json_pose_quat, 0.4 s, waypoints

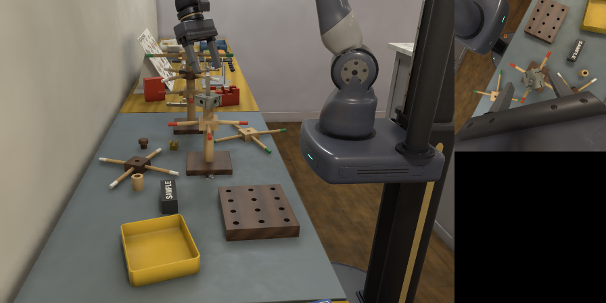R 437 -72 1095, -29 29 -91, 71 71 0, 71. Base. Camera 462 1009 1323, -7 -91 -40, -100 7 1
{"arm": {"position": [0.437, -0.072, 1.095], "rotation": [0.197, -0.375, -0.902, -0.081], "gripper": 0.071}, "base": [0.000, 0.000, 0.000]}

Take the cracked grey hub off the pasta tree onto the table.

{"arm": {"position": [0.438, -0.072, 1.014], "rotation": [0.197, -0.375, -0.902, -0.082]}}
